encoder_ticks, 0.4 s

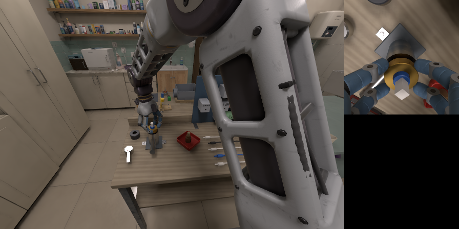R joints -28 26 99 -4 61 74, 775 237 116, -7 -10 -99, 72 -70 2, 33, tips 21 -24 145, 18 25 146, -18 24 145, -18 -25 147. Torso joints 343. Camera 322 181 493, 82 -8 -56, -10 -100 0
1726,2343,3172,2006,2747,2894,33,21,-24,145,18,25,146,-18,24,145,-18,-25,147,343

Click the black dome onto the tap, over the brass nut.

1714,2352,3108,2023,2792,2986,64,18,-39,147,18,40,147,-18,39,146,-18,-39,146,343
